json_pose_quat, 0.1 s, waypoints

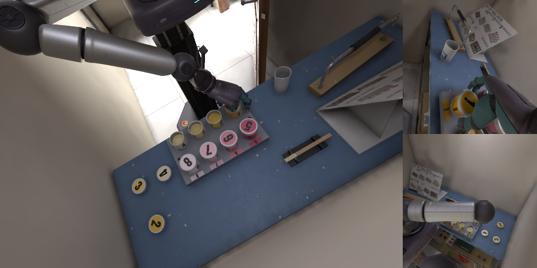R 367 46 91, 0 0 -100, 63 78 0, 71, tips 15 4 125, 24 90 126, 6 91 125, -10 42 58, -22 41 53. Base. Camera 733 -88 697, -47 -2 -88, 43 87 -25
{"arm": {"position": [0.367, 0.046, 0.091], "rotation": [0.000, -0.334, -0.943, -0.001], "gripper": 0.071, "thumb": [0.015, 0.004, 0.125], "index": [0.024, 0.090, 0.126], "middle": [0.006, 0.091, 0.125], "ring": [-0.010, 0.042, 0.058], "little": [-0.022, 0.041, 0.053]}, "base": [0.000, 0.000, 0.000]}

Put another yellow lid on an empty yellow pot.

{"arm": {"position": [0.367, 0.046, 0.090], "rotation": [0.003, -0.338, -0.941, -0.003], "gripper": 0.079, "thumb": [0.015, 0.000, 0.125], "index": [0.024, 0.093, 0.126], "middle": [0.007, 0.093, 0.125], "ring": [-0.010, 0.040, 0.064], "little": [-0.021, 0.040, 0.057]}}
